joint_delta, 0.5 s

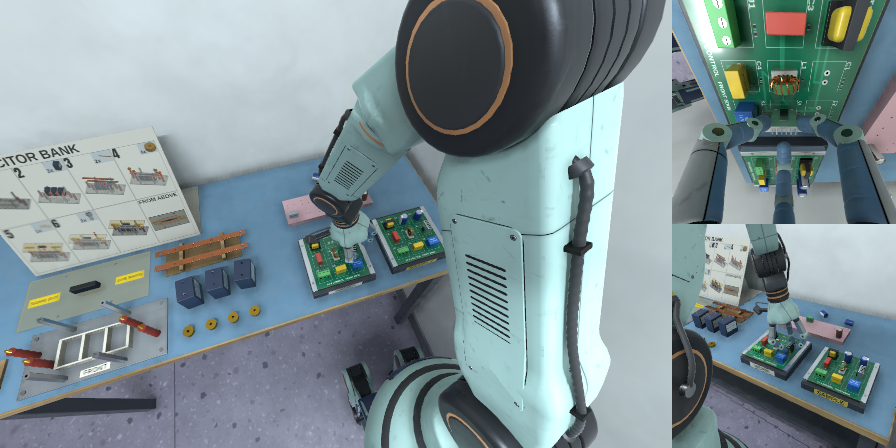R joints -15 20 127 -31 30 71, 351 48 862, 2 -22 -98, 88 -45 12, 32, tips 0 -25 146, 21 13 146, -19 11 145. Torso joints 255. Base. Camera 41 191 1489, 52 -15 -84, -28 -96 0

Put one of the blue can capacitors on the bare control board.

R500488500510511488507t500497500i504501500m495502501
